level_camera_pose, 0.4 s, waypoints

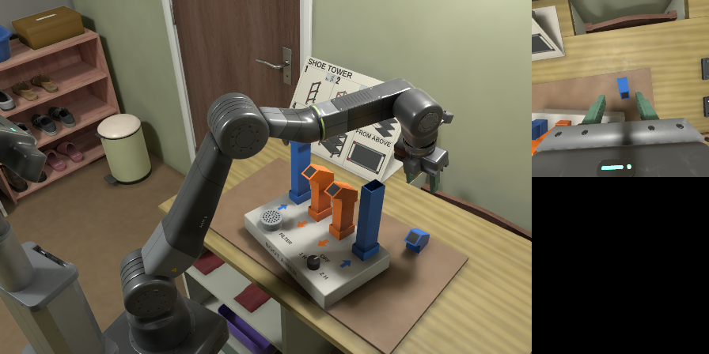R 339 725 867, 23 96 17, 67 -3 -74, 54. Base. Camera 956, -3 62 78, 100 5 0
R585681467523596517567497426054 B500500500

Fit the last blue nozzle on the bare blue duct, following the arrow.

R590706467503600503573500431054
